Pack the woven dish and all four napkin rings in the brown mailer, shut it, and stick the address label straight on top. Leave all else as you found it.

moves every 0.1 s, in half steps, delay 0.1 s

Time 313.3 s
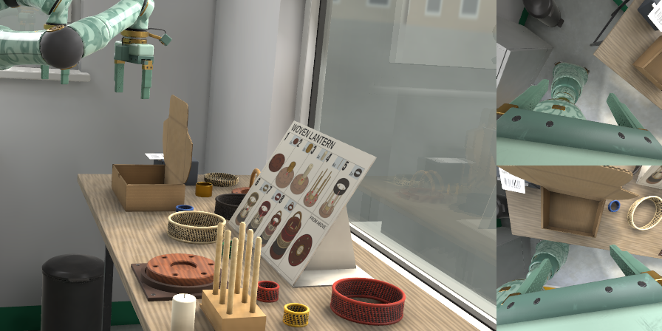C512 R432564728500600500567500425110e402533667 L365568800500600500566500425110e317508855

hold
B500498499
B501494497
R500500498 B501489494
L502500498 B502483490
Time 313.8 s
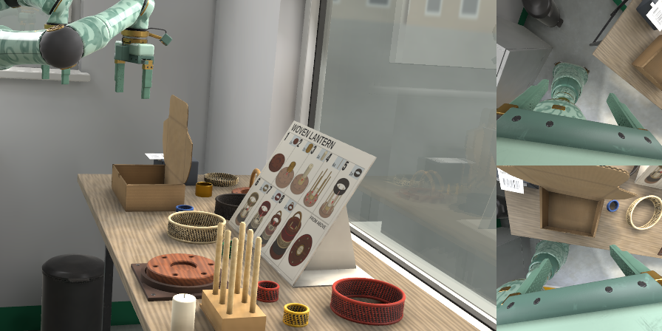C512 R433564726500600500566500425110e403533664 L367568798500600500565500424110e319508853

B502477487
B503471484
B503466481
B503461479
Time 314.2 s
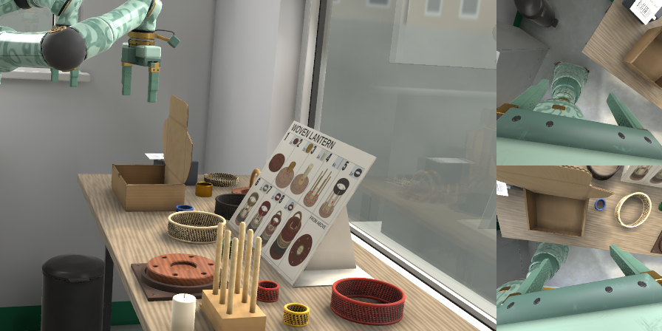C512 R440564711500600500562500422110e407533651 L378568787500600500561500421110e333508843

B503458477
B504454474
B504451473
B505447471
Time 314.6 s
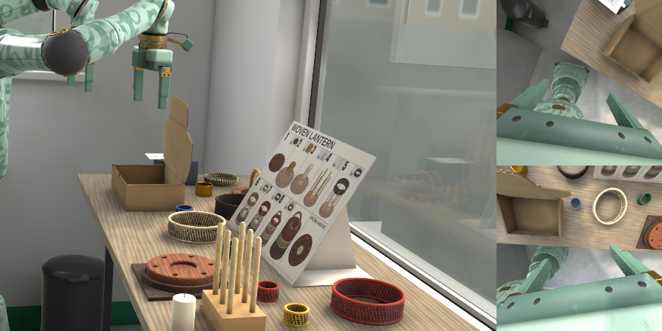C512 R450564687500600500556500417110e413533629 L394568767500600500555500417110e353508827

B505446470
B504445469
B504444469
B504445469
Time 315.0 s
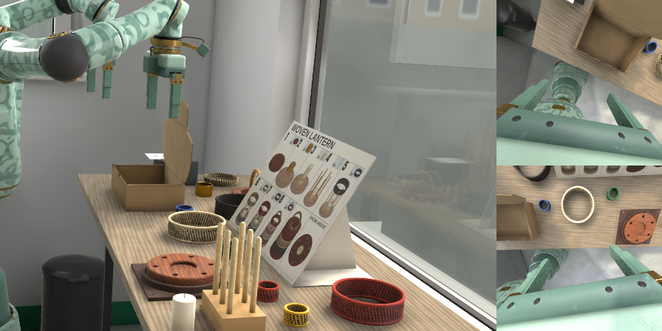C512 R460564656500600500549500413110e418533602 L411568741500600500548500412110e376508804

B504446470
B505447471
B505449472
B504452473
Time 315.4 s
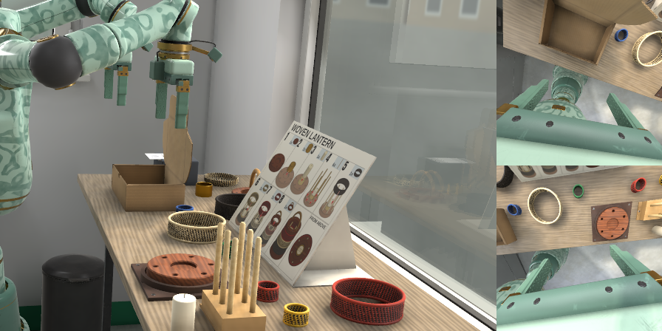C512 R468564626500600500541500409110e420533576 L426568715500600500540500408110e396508781

B503454475
B503459477
B504463479
B503468482
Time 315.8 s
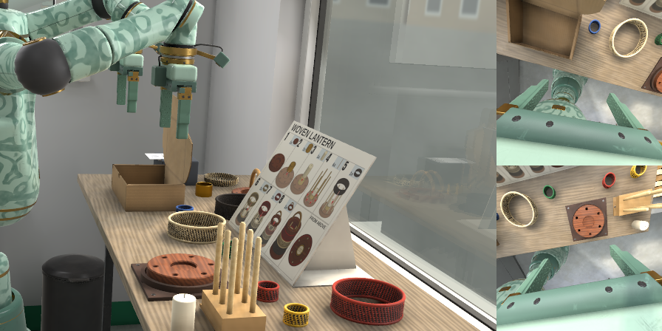C512 R471564601500600500535500406110e420533555 L435568693500600500533500406110e410508761

B502473485
B502478488
B502484492
B501491495
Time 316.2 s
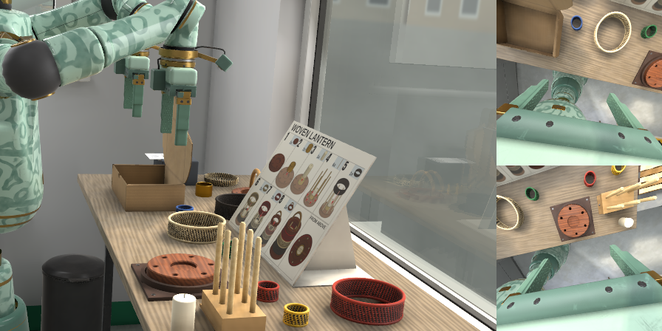C512 R472564588500600500531500405110e420533544 L440568681500600500530500405110e417508750

hold
hold
hold
hold
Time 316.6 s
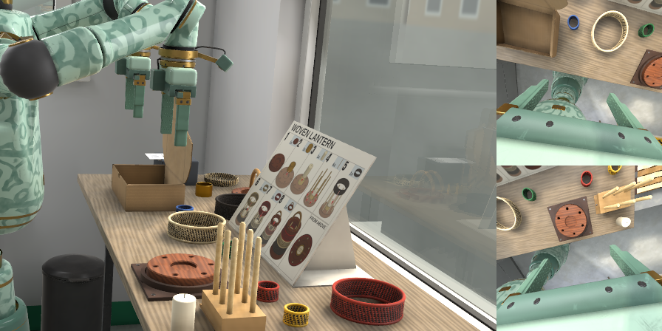C512 R472564587500600500531500405110e420533543 L440568680500600500529500404110e418508750

hold
E510501
E535503
E569506
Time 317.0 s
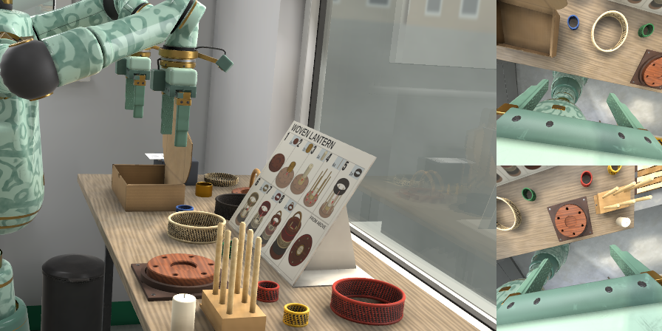C512 R472564587500600500531500405110e420533543 L440568680500600500529500404110e418508750

E600509
E617511
E616511
E595509
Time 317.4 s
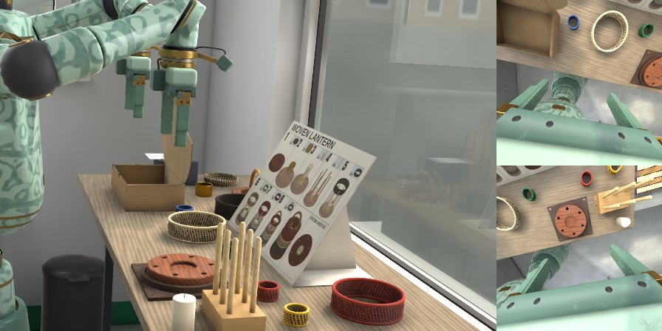C512 R472564587500600500531500405110e420533543 L440568680500600500529500404110e418508750

E561505
hold
hold
hold
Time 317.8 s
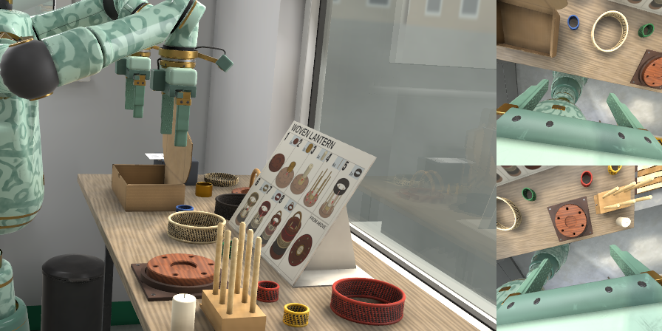C512 R472564587500600500531500405110e420533543 L440568680500600500529500404110e418508750

hold
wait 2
R515512514497510495462 L492506531501498498460
R533526532496522491500 L483512564501496496460
R549540550493534488500 L476516589501496496460
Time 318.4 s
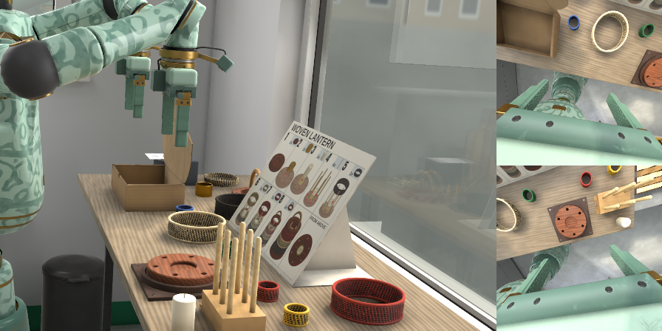C512 R474566589502600499526498403089e422531544 L439569684501600500530500405080e416508756

R561548558492540485500 L475518599503496495465
R571556550491544481500 L474520603503496495500e455518589
R576562539491546479500 L475520601503496495500
R579568523493546479500 L475522601503496495500
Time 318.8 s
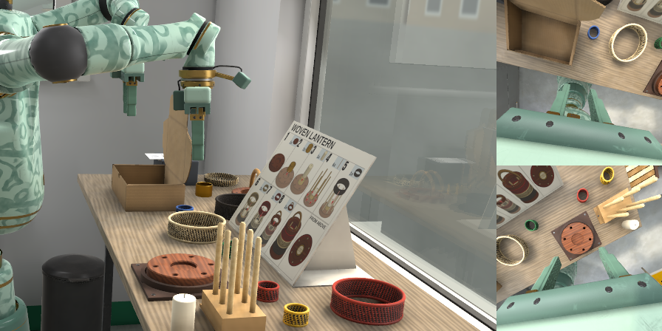C512 R488577600511599491496491400072e434525553 L434573705505600501533500406035e406511775

R581570507493546480500 L477520601503494495500
R581570491491546481500 L478520604503494497500
R580568480491544481500 L480520604505496497500
R578570471491544479500 L482520605505496495500
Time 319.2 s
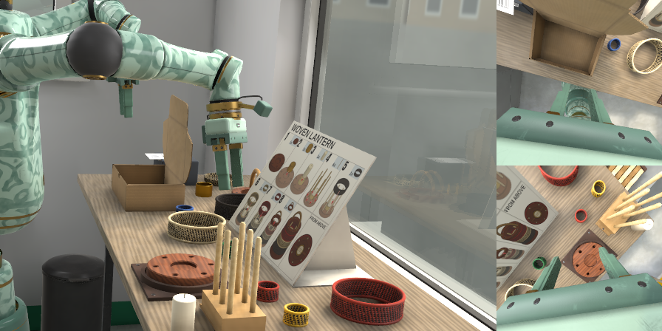C512 R505592601518596479462487408072e445526563 L430578726509600503537500407035e390517791

R576568464491544479500 L483520601503494495500
R572566455491546479500 L485520602503494495500
R570564446491546479500 L486520606503496495500
R560554431489544480500 L488520605503496495500
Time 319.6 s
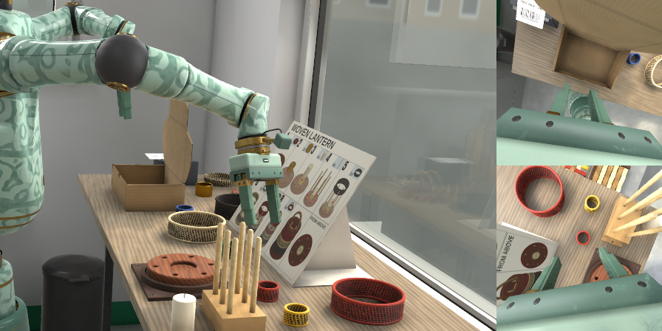C512 R521607593521592467432489427072e454533574 L426582748513599506540500408035e371526803

R549542418489544480500e516548525 L491520603503494495500
R531528407491542481500e503544505 L492518606505494495500
R513516404493540481500 L492518606505496495500
R505508419493532486500 L495518604503496495500
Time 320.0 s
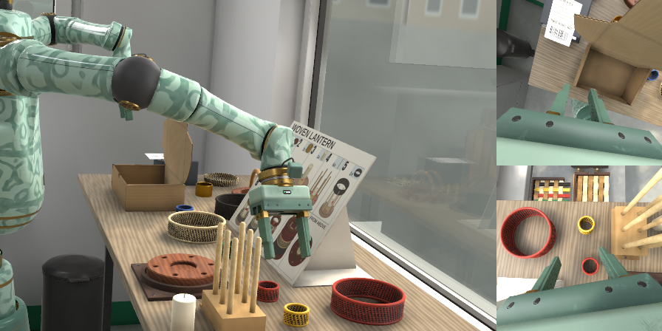C512 R530615577520587454412495452072e456541577 L425586770517598508543500410035e353534807

R503510435495526488500 L496520607503494495500
R502512455496516493500 L498520607504494493500
R501514471 L498518601504496493500
R502510486499502498500 L498514591503496495500
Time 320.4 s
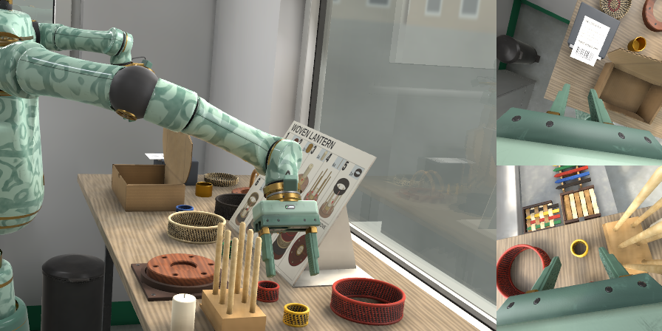C512 R531618564517584449406500467072e456544577 L424591793521597510546500411035e341538806

L499510574503496497500
L499506541
L500502515
R499498498
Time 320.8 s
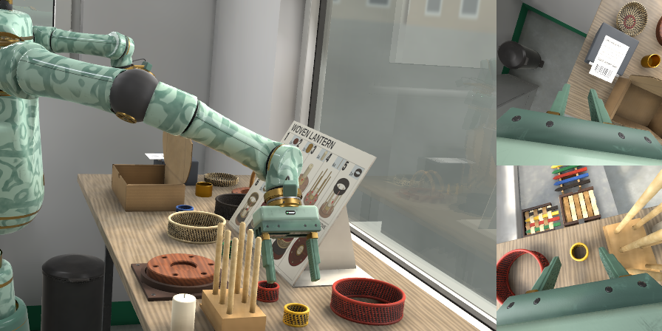C512 R531619563518584448405500468072e456544577 L424593805522597512548500412035e339539806

hold
hold
hold
R505522491
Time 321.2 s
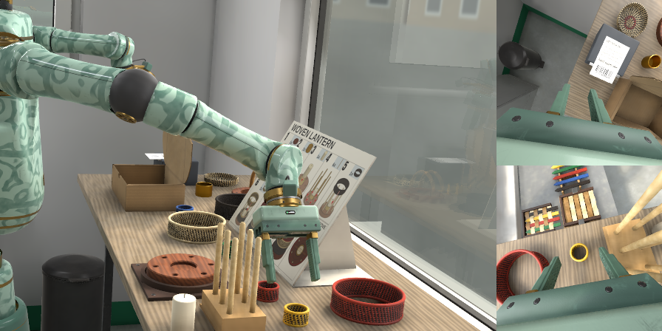C512 R531619563518584448405500468072e456544577 L424593805522597512548500412035e339539806

R509544484
R509550482
R506544485
R504540486
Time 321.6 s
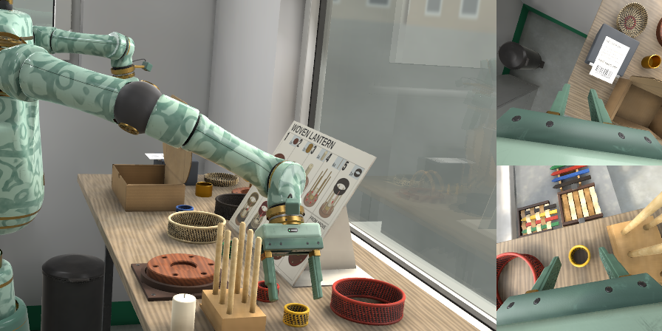C512 R533629560518584448405500468072e457552582 L424593805522597512548500412035e339539806

R503536488
R502522494
hold
R500498500
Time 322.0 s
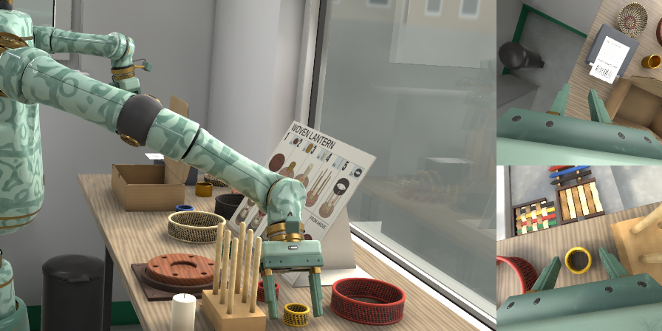C512 R533634558518584449405500468072e458556585 L424593805522597512548500412035e339539806

hold
hold
R500500500500500500466
hold
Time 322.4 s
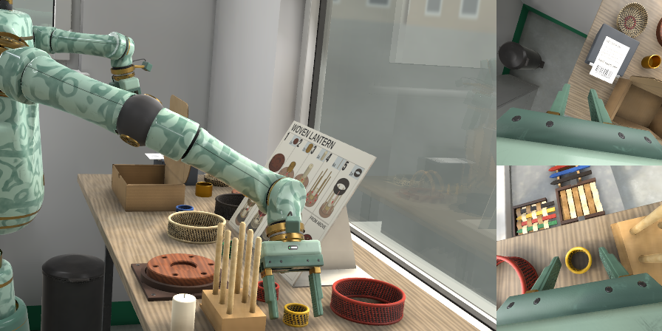C512 R533634558518584449405500468057e458556585 L424593805522597512548500412035e339539806

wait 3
R500498500500500500492
hold
hold
R498500499
hold
hold
R497472518500498500500
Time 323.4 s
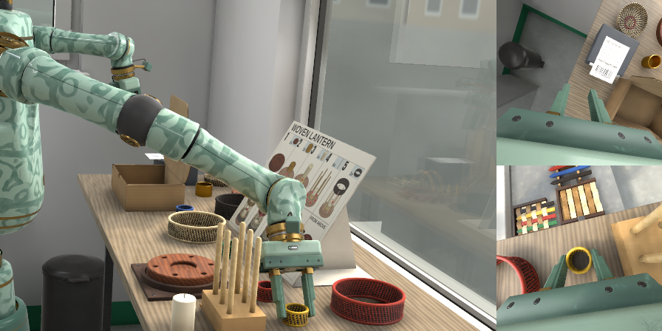C512 R533634558518584449405500468043e458556585 L424593805522597512548500412035e339539806

R493446540500494500500e496442468
R491436566499488502500
R490440584501484502500
R492448597501482502500
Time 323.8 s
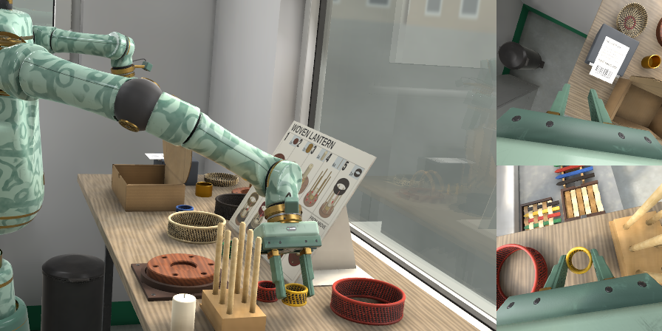C512 R532623569521584450408500461043e457545579 L424593805522597512548500412035e339539806

R491458601501482502500
R485466608501480502500
R477474608501480502500e508472517
R469482608501480502500e511476522
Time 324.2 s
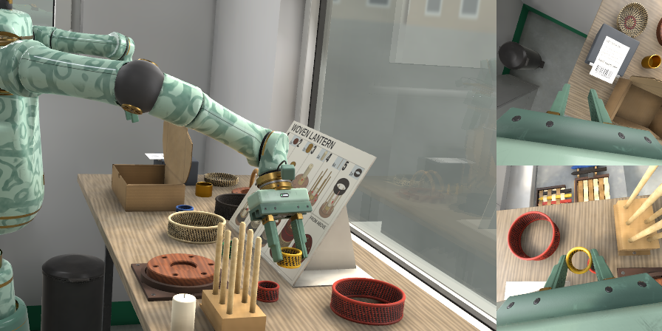C512 R529615590527584454414500449043e457538581 L424593805522597512548500412035e339539806

R463490606499478502500e510480523
R459498605499478502500
R454502603501478502500
R450506602501478502500
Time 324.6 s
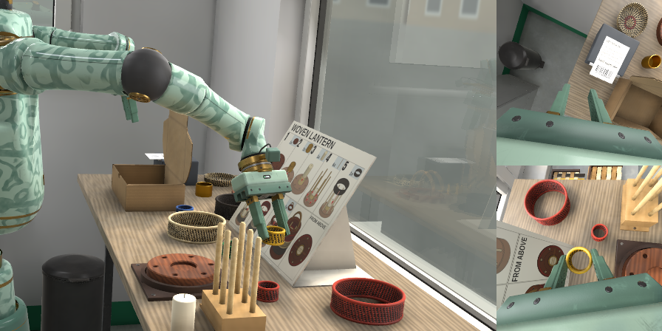C512 R521613612533585458423499436043e459535586 L424593805522597512548500412035e339539806

R446508599502478501500
R445510597501478502500
R445510597501478502500
R443508596501478502500e514492556
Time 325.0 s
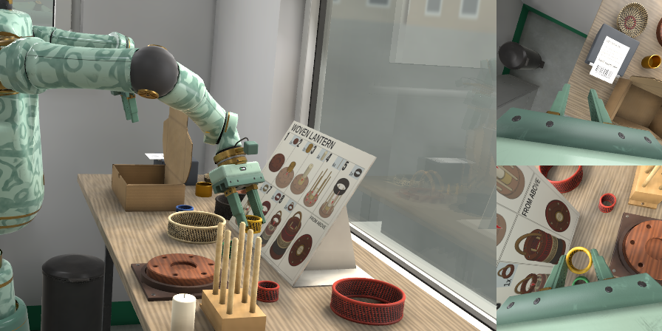C512 R509615633539585465435498424043e462535594 L424593805522597512548500412035e339539806

R443504595501478502500e512492555
R443500596501476502500
R443496595499476502500
R443490596500476500500
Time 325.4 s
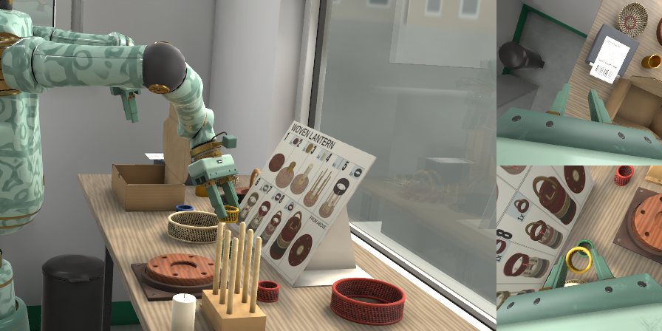C512 R497616653543586472449498414043e464533606 L424593805522597512548500412035e339539806

R445486595502476501500
R443484596501476502500
R443482596501476502500
R443478595502474501500
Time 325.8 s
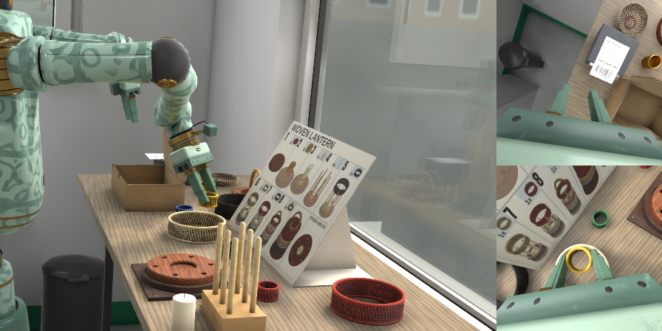C512 R484613673546586480464498407043e464531621 L424593805522597512548500412035e339539806

R444474593501474502500
R445470595501474502500
R445470595501474502500
R445472595502474501500
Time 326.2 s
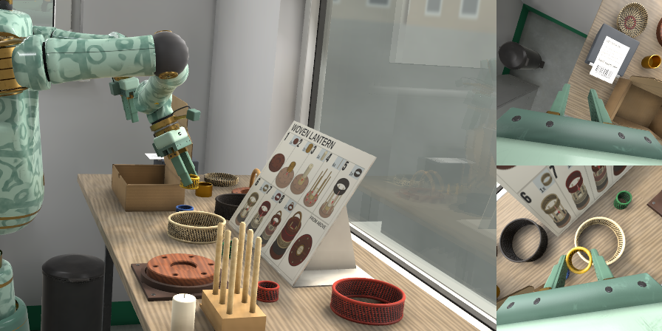C512 R472607693548587490483498402043e461529636 L424593805522597512548500412035e339539806

R445478595502474501500
R447490596500474500500
R451502597501474502500
R463518585501476502500
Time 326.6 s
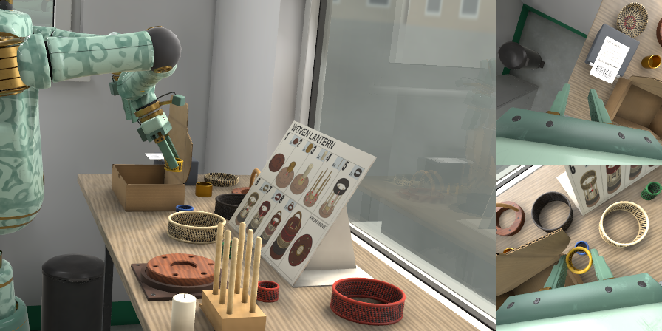C512 R460604713549587499502498400043e455530651 L424593805522597512548500412035e339539806

R473530569502478501500
R485530548502484501500
R492524529502490501500
R496512514
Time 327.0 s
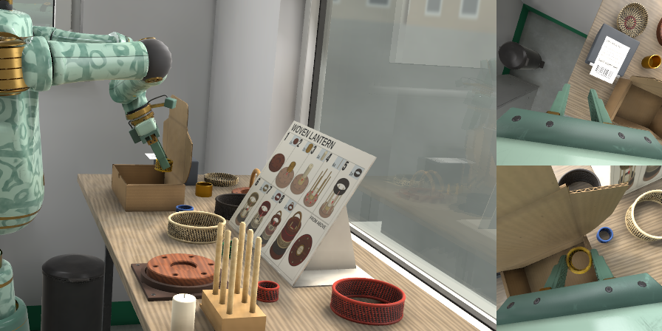C512 R455609727547588506515499401043e451537658 L424593805522597512548500412035e339539806

hold
hold
R501500498
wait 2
R501498498
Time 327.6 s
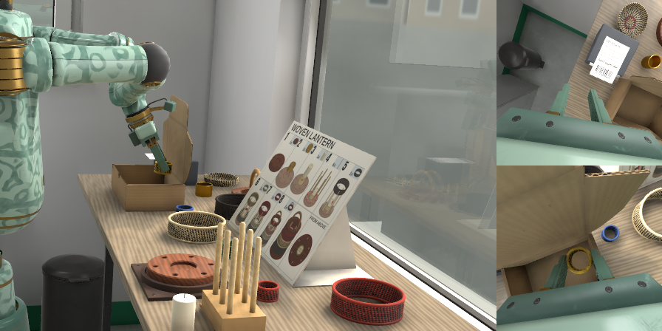C512 R455610727547588507516499401043e451538658 L424593805522597512548500412035e339539806

hold
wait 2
R499520512500492500500
R497542526500486500500
R495558536500484500500
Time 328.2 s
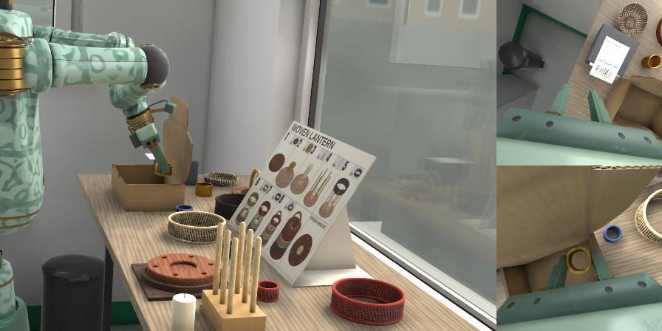C512 R455615730546588509521499402043e450542660 L424593805522597512548500412035e339539806

R495558536500484500500
R496554530502486501500
R500548523502488501500
R503542513
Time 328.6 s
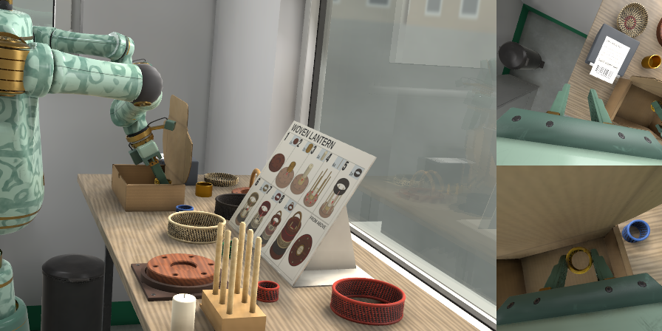C512 R454626737545588514530500405043e446551663 L424593805522597512548500412035e339539806

R504536507
R503522503
hold
hold
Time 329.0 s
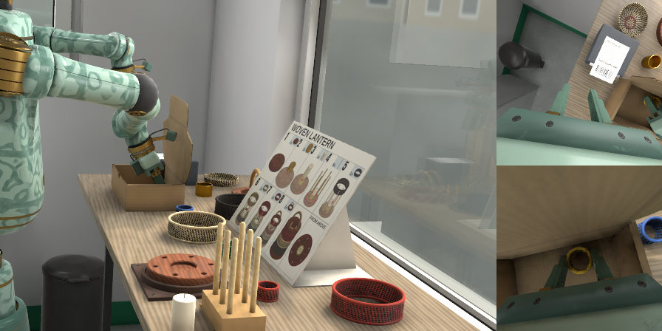C512 R455631738545588514531500405043e445555664 L424593805522597512548500412035e339539806

hold
R500498500500500500512
hold
hold
hold
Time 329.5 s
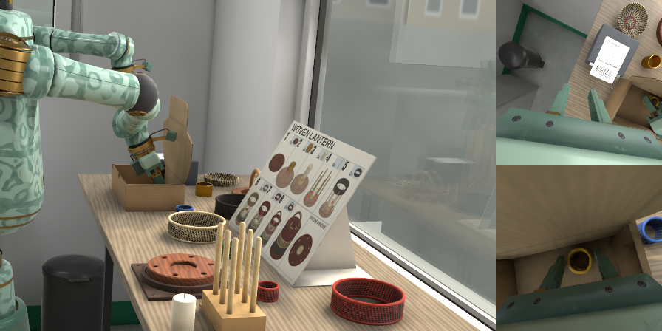C512 R455631738545588514531500405055e445555664 L424593805522597512548500412035e339539806

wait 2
R492468492499500502500
R488434482499500504500
R491416464498500506500 L498498499
R501416444497500510500
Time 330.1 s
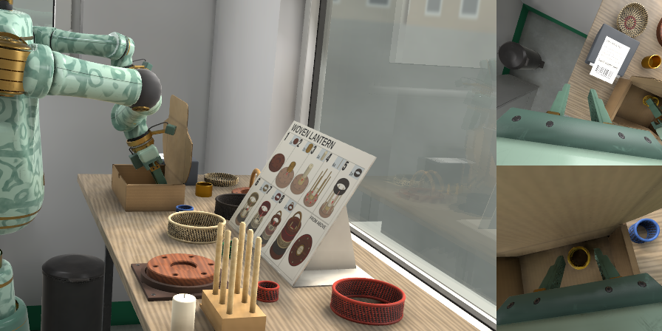C512 R454625736544589514531500405055e447551662 L424593805522597512548500412035e339539806

R514432423497500512500
R527452408495500511500
R537476400495502509500
R542494399495502509500
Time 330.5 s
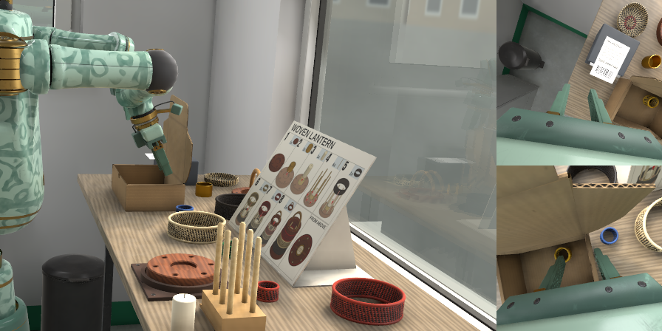C512 R457610719537592513532500405055e459538643 L424593805522597512548500412035e339539806

R546506397495500509500
R549512395495500509500
R548516397495500509500
R546516398495502509500
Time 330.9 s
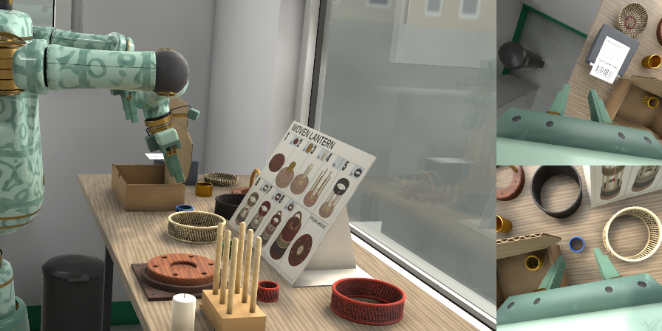C512 R468611698531594511532500405055e464539621 L424593805522597512548500412035e339539806

R546516398496502507500
R544514400498500508500
R544512398498500508500
R542510397497500505500
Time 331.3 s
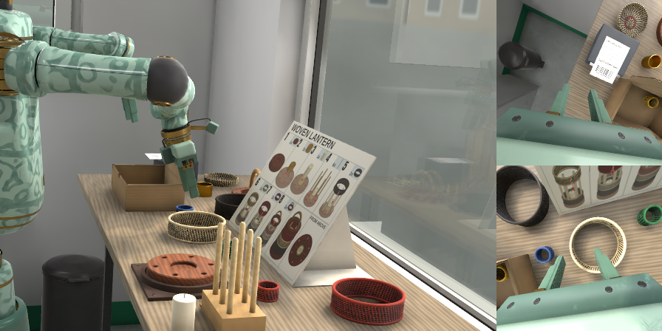C512 R478614677526596509532501405055e464541600 L424593805522597512548500412035e339539806

R543508395497500505500
R542506397497500505500
R540506397498502506500
R539504394498502506500
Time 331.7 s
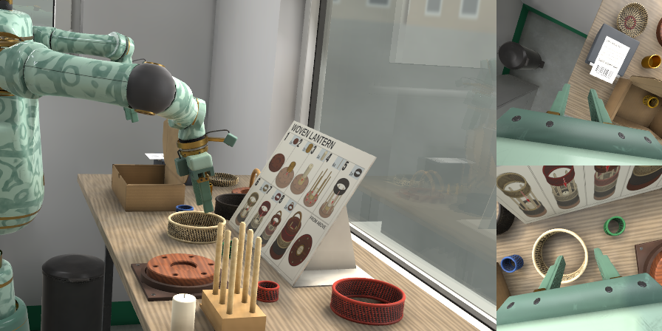C512 R488616656522597508532500405055e458543581 L424593805522597512548500412035e339539806

R538502396497500503500
R538500398497500503500
R538500396499500504500
R540500397499500504500
